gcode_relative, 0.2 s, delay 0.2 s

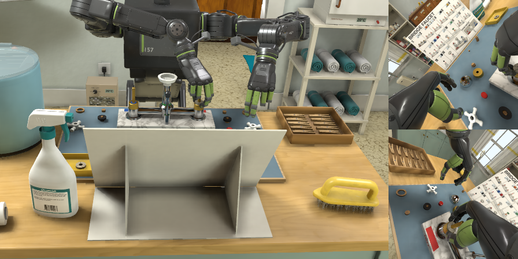R 491 109 94, 0 1 -100, 82 57 0, 22, tips 15 28 124, 23 65 125, 6 66 125, -10 40 65, -22 39 59. L 568 258 111, 0 0 -100, -94 34 -1, 51, tips 15 -14 125, 24 -80 126, 6 -80 125, -10 -40 66, -21 -39 60. Base. Camera 1774 -72 744, -86 11 -50, 9 99 7

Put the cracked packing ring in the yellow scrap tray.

T1 G91 G1 X0.2 Y0.2 Z4.2 A0.0 B0.0 C0.0 S4.1
T2 G91 G1 X0.0 Y0.0 Z0.0 A0.0 B0.0 C0.0 S50.7
